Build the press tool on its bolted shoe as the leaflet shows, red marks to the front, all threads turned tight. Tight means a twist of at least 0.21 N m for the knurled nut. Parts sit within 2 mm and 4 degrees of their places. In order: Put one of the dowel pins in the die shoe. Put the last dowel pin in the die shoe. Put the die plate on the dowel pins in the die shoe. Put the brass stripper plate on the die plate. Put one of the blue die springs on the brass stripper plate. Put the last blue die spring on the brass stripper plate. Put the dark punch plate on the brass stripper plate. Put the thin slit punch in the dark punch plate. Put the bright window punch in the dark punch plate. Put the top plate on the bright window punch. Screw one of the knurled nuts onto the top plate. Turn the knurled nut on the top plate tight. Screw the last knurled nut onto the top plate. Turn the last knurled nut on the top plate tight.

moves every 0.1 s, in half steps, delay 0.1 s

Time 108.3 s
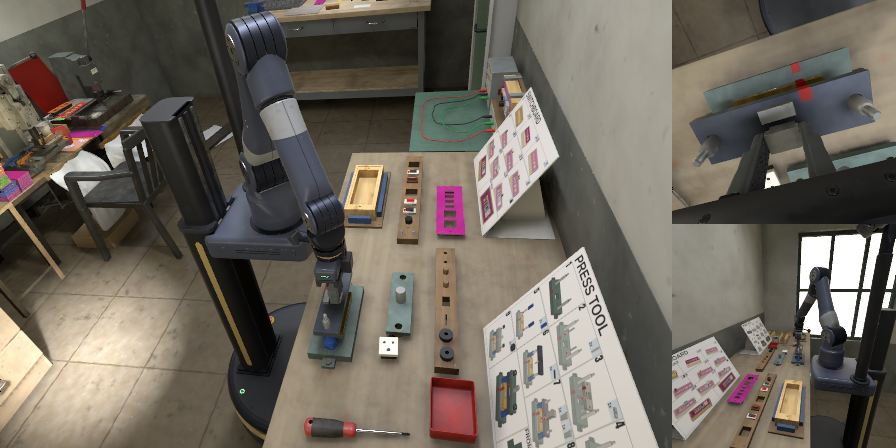C538 R480678416500600499518501598034e459548456

R500508500
R500508500
R500508500
R500506500
hold
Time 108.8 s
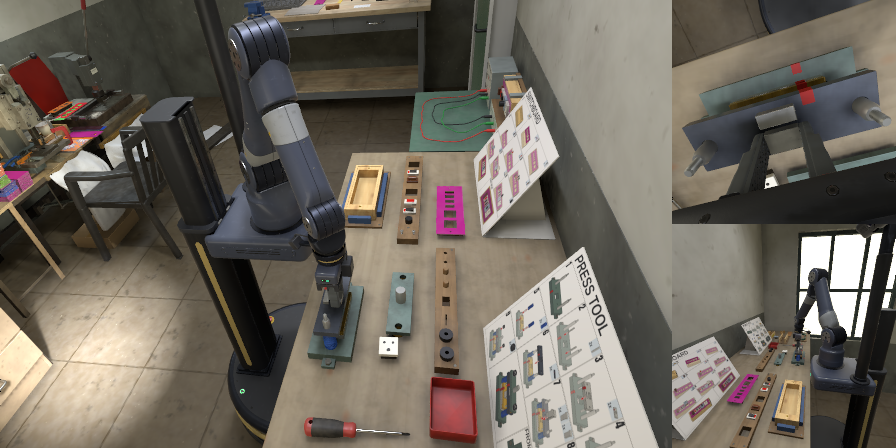C538 R480680416500600499518501598034e460549455

hold
R500498500
hold
hold
hold
R500500500500500500510
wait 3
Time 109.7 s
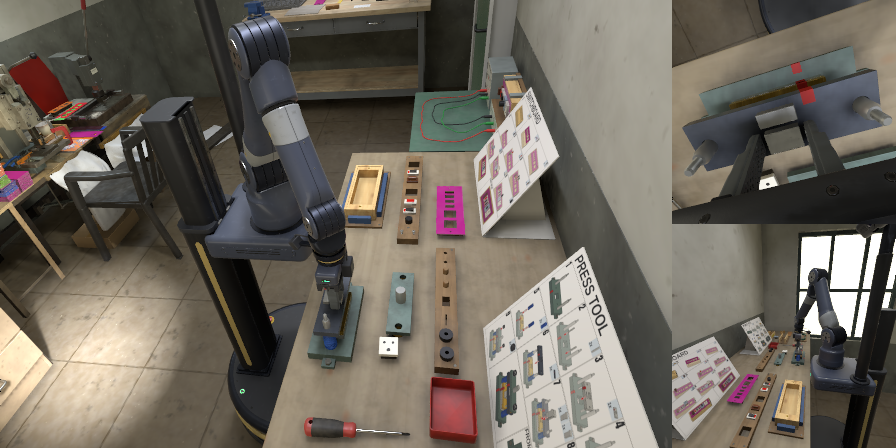C538 R480680416500600499518501598044e460549455

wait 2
R500478502
R500456502
R506452503
R516460505500494500526
R531478507500470502500
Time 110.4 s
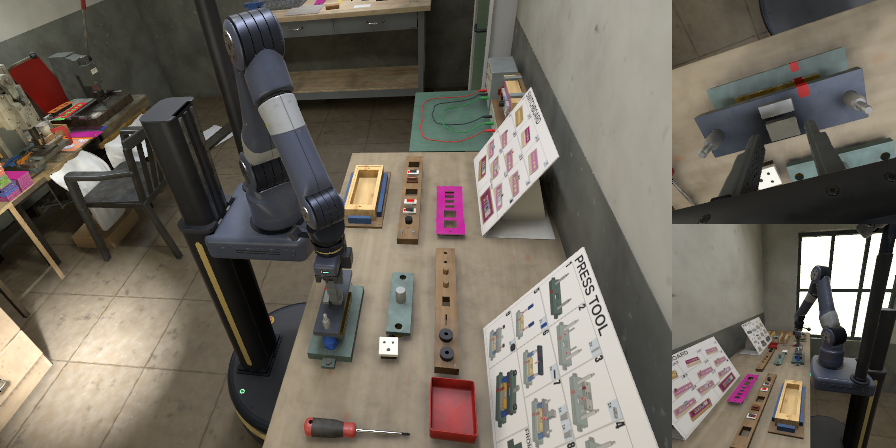C538 R482672417500600499517501598044e457546462

R543494510500444500500
R551504512500430500500
R553508514500424500500
R555510513502424500500
R555514513502422500500
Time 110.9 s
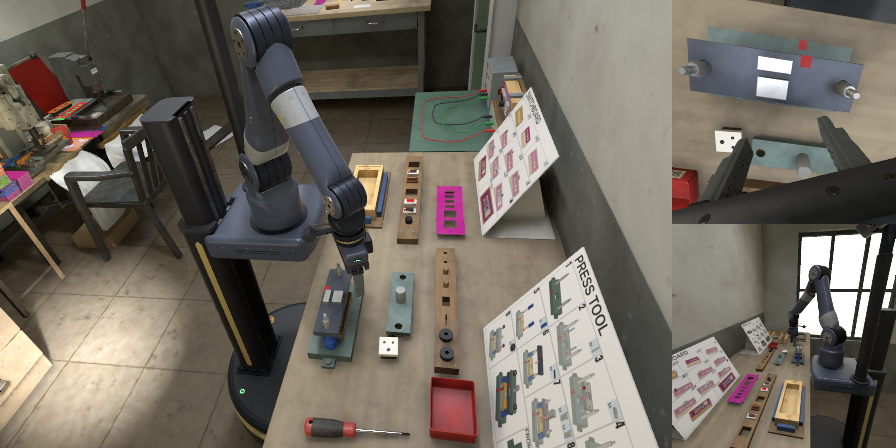C538 R494671420499600499461501592070e464547462

R555516513500422500500
R554518516500424498500
R553520514500422498500
R551524514500426500500
R549536514502444500500
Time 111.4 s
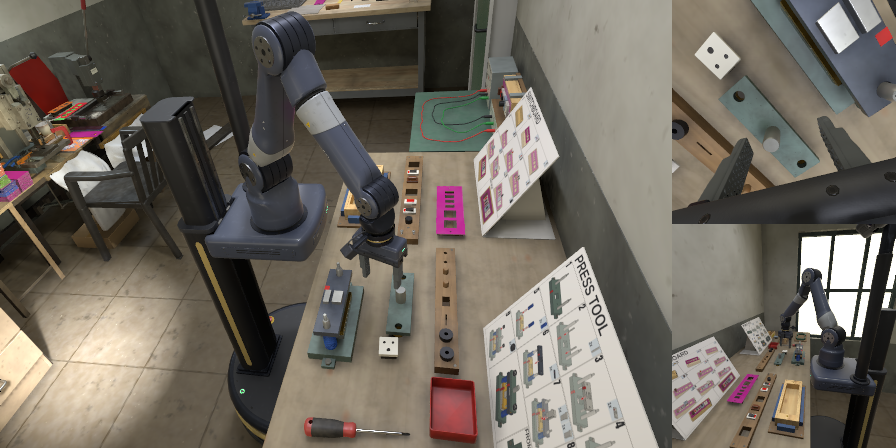C538 R510676423500600499409500541070e474552459

R545548512502464498500
R531552507500482498500
R514544505
R502526502
hold
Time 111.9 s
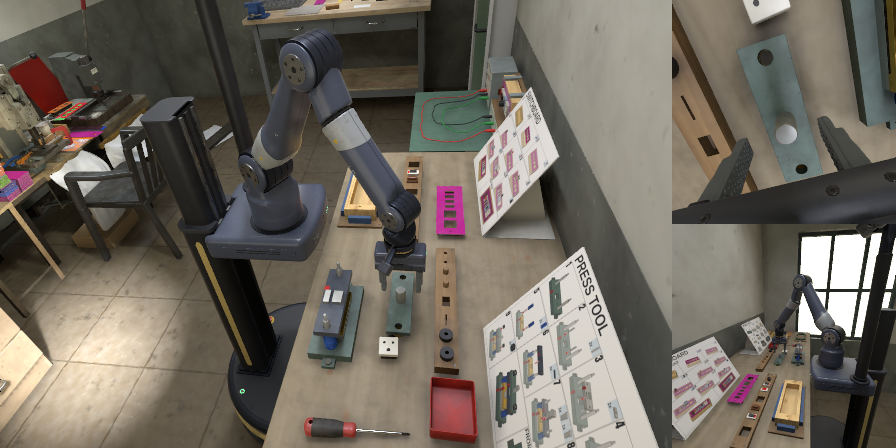C538 R519688425500600499402500518070e484559455

hold
hold
hold
hold
R498518502
R496536504
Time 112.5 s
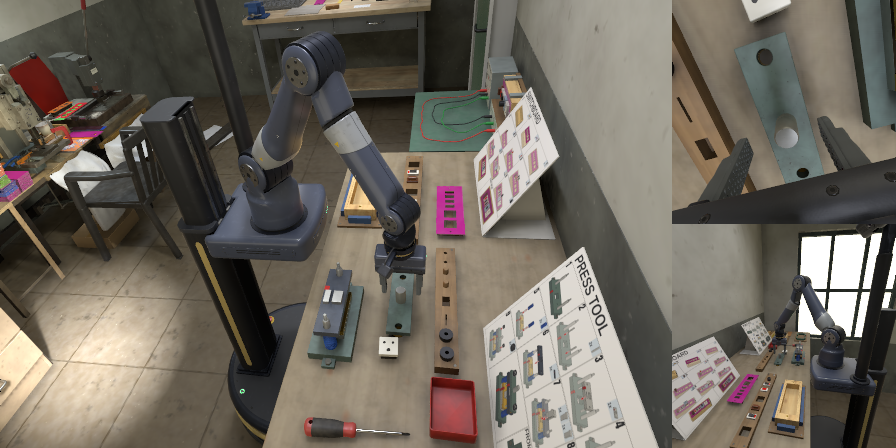C538 R518690425500600499402500518070e484560454

R496544502
R498544500
R498536500
R498522500
R498510500
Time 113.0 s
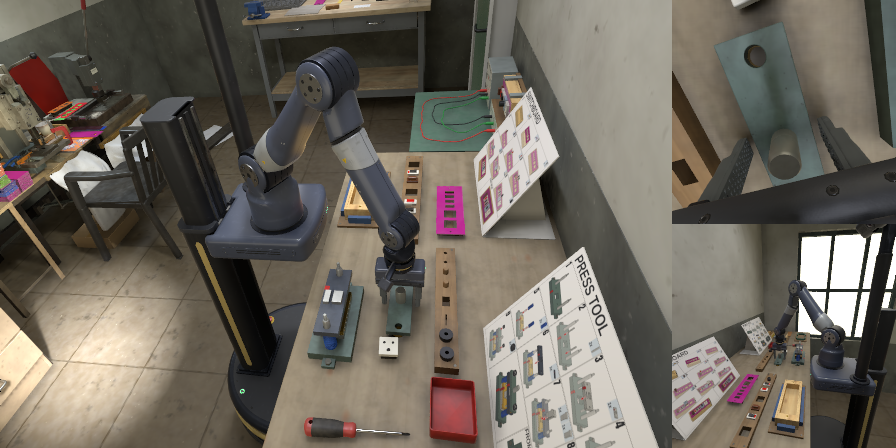C538 R518700426500600499402500518070e490566450

hold
hold
R500500502500500500491
hold
hold
R498498500
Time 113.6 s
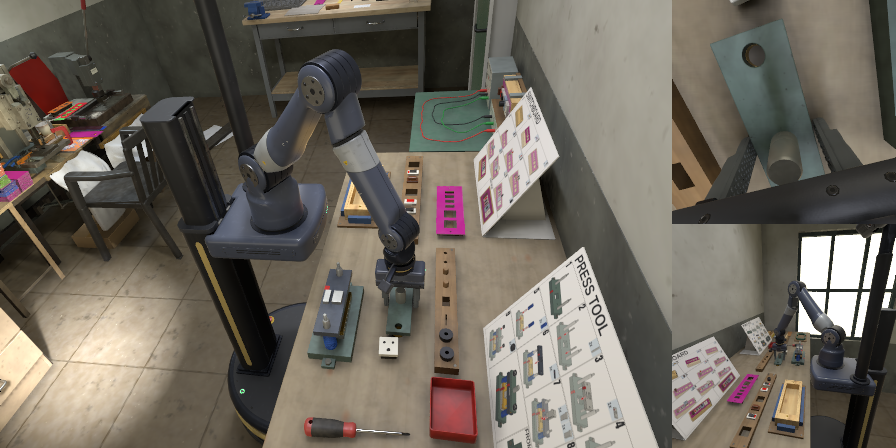C538 R518701426500600499402500518061e490567450

R498498500500500500460
R498498500500500500460
R500498500500500500490
R500498500500500500490
R500498500500500500490
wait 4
R494472499
R486442497
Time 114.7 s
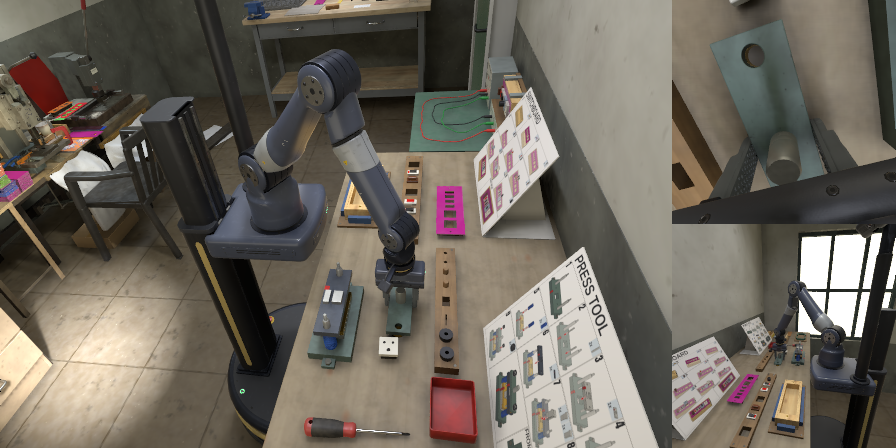C538 R518700426500600500402500518056e489565450

R473414492
R459400489
R443396487
R430408484
R418422481
